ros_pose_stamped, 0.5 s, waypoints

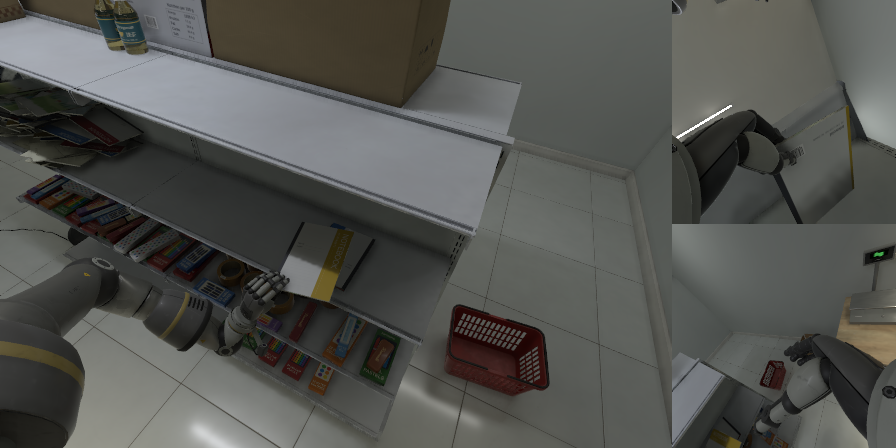R 388 -62 1536, 34 80 -49, 81 -51 -28, 81, tips 13 -10 103, 18 89 104, 3 90 105, -11 90 102, -24 88 86. L 396 433 1057, 87 42 26, 12 33 -94, 0, tips 14 -35 104, 18 -46 106, 4 -43 104, -11 -40 102, -23 -40 92. Camera 340 -22 1691, 25 67 -70, 95 -30 5
right_pose: {position: {x: 0.3881, y: -0.0625, z: 1.5358}, orientation: {x: -0.786, y: -0.354, z: -0.372, w: 0.344}}
right_gripper: {position: 0.0806}
right_thumb: {thumb_x: 0.0125, thumb_y: -0.0104, thumb_z: 0.1033}
right_index: {index_x: 0.0178, index_y: 0.0890, index_z: 0.1043}
right_middle: {middle_x: 0.0033, middle_y: 0.0896, middle_z: 0.1053}
right_ring: {ring_x: -0.0106, ring_y: 0.0899, ring_z: 0.1022}
right_little: {little_x: -0.0237, little_y: 0.0878, little_z: 0.0858}
left_pose: {position: {x: 0.3957, y: 0.4334, z: 1.0571}, orientation: {x: -0.471, y: 0.387, z: -0.335, w: 0.718}}
left_gripper: {position: 0.0000}
left_thumb: {thumb_x: 0.0140, thumb_y: -0.0347, thumb_z: 0.1041}
left_index: {index_x: 0.0177, index_y: -0.0461, index_z: 0.1065}
left_middle: {middle_x: 0.0037, middle_y: -0.0430, middle_z: 0.1041}
left_ring: {ring_x: -0.0108, ring_y: -0.0395, ring_z: 0.1019}
left_little: {little_x: -0.0228, little_y: -0.0400, little_z: 0.0921}

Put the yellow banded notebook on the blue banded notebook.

left_pose: {position: {x: 0.4150, y: 0.4791, z: 0.9874}, orientation: {x: -0.473, y: 0.460, z: -0.394, w: 0.640}}
left_thumb: {thumb_x: 0.0120, thumb_y: -0.0747, thumb_z: 0.0761}
left_index: {index_x: 0.0146, index_y: -0.0153, index_z: 0.0876}
left_middle: {middle_x: 0.0042, middle_y: -0.0306, middle_z: 0.0969}
left_ring: {ring_x: -0.0090, ring_y: -0.0346, ring_z: 0.0989}
left_little: {little_x: -0.0229, little_y: -0.0399, little_z: 0.0921}
